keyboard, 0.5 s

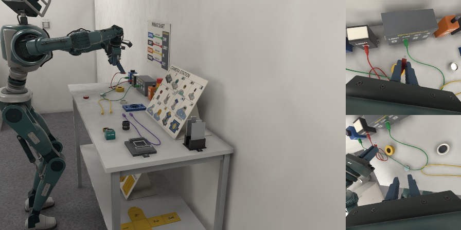R -346 335 1938, -16 90 40, 36 43 -83, 24. L -323 430 2135, 51 86 -1, -1 0 -100, 12. Base. Camera 572, 1 32 95, 100 -4 0

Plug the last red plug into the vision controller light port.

L> d29 f8 w14 q19 x12
